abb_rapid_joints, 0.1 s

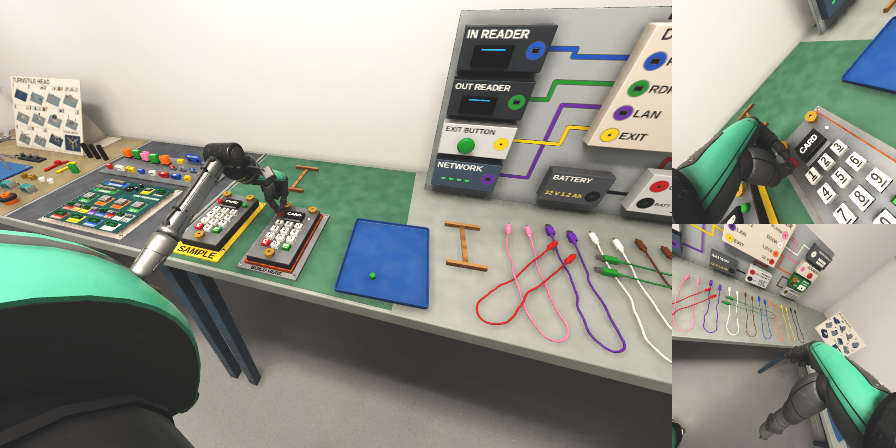R joints 118 106 -67 134 -89 103 -137, 289 -398 363, -1 1 -100, 94 -34 -1, 96, tips 15 -12 123, 21 106 124, 4 106 125, -13 107 122, -28 104 102. L joints 19 46 12 82 50 -72 -14, 519 517 63, 1 0 -100, -100 0 -1, 0, tips 15 -39 124, 16 -55 125, 6 -44 75, -10 -40 66, -21 -39 60. Torso joints 321. Base. Camera 96 47 505, 64 43 -64, 54 -84 -3
T_ROB_R: MoveAbsJ [117.9,106.3,-67.1,133.8,-88.9,103.0,-136.9], vmax, fine, tool0;
T_ROB_R: g_MoveTo 96.0;
T_ROB_R: Set_thumb [15.0,-12.0,123.1];
T_ROB_R: Set_index [21.1,105.7,124.2];
T_ROB_R: Set_middle [4.0,106.3,125.3];
T_ROB_R: Set_ring [-12.5,106.7,121.6];
T_ROB_R: Set_little [-28.1,104.4,102.2];
T_ROB_L: MoveAbsJ [19.0,45.6,11.5,82.1,49.8,-71.5,-14.2], vmax, fine, tool0;
T_ROB_L: g_MoveTo 0.0;
T_ROB_L: Set_thumb [15.3,-39.1,124.0];
T_ROB_L: Set_index [16.2,-55.3,125.3];
T_ROB_L: Set_middle [6.2,-43.6,74.5];
T_ROB_L: Set_ring [-9.8,-40.3,66.0];
T_ROB_L: Set_little [-21.4,-38.9,59.6];
Set_torso [321.0];
Set_base [0.0,0.0,0.0];

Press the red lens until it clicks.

T_ROB_L: MoveAbsJ [18.8,45.4,11.4,81.7,49.7,-71.0,-14.5], vmax, fine, tool0;
T_ROB_L: Set_thumb [15.3,-42.1,124.0];
T_ROB_L: Set_index [17.0,-52.1,125.2];
T_ROB_L: Set_middle [6.2,-43.7,74.6];
T_ROB_L: Set_ring [-10.0,-40.2,65.8];
T_ROB_L: Set_little [-20.9,-39.0,59.2];
